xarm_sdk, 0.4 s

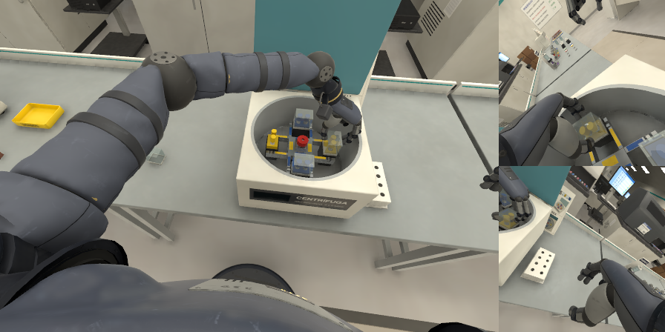R 376 -422 279, 0 0 -100, 99 -15 0, 50, tips 15 14 124, 24 78 125, 6 80 125, -10 41 66, -22 39 59. L 554 -149 186, 0 0 -100, -7 100 0, 40, tips 16 -18 124, 24 -72 125, 7 -72 125, -11 -43 56, -22 -42 51. Base. Camera 118 14 664, 51 11 -85, 21 -98 0
right.set_servo_cartesian([376.3, -422.3, 279.0, -179.8, 0.1, 81.3])
right.set_gripper_position(444)
right.move_thumb(14.8, 13.9, 124.2)
right.move_index(24.0, 78.4, 124.8)
right.move_middle(6.1, 79.6, 124.9)
right.move_ring(-10.2, 40.7, 65.7)
right.move_little(-21.6, 38.6, 59.2)
left.set_servo_cartesian([554.5, -148.6, 185.8, -179.9, -0.1, -175.9])
left.set_gripper_position(351)
left.move_thumb(15.6, -17.6, 124.3)
left.move_index(24.2, -72.3, 125.4)
left.move_middle(7.0, -72.3, 124.7)
left.move_ring(-10.6, -42.5, 56.2)
left.move_little(-22.0, -41.9, 51.2)
base.move(0.0, 0.0, 0.0)

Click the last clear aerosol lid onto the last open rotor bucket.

right.set_servo_cartesian([375.7, -422.1, 279.3, -179.9, 0.1, 81.3])
right.move_thumb(14.9, 13.3, 124.2)
right.move_index(23.9, 78.6, 124.9)
right.move_middle(6.1, 79.7, 124.9)
right.move_ring(-10.3, 40.7, 65.1)
right.move_little(-21.3, 38.5, 59.0)
left.set_servo_cartesian([550.8, -109.4, 226.9, -179.6, 0.1, -169.7])
left.set_gripper_position(519)
left.move_thumb(15.5, -10.1, 124.3)
left.move_index(24.2, -83.9, 125.4)
left.move_middle(6.6, -83.1, 124.8)
left.move_ring(-10.5, -41.0, 62.2)
left.move_little(-21.5, -40.3, 55.3)
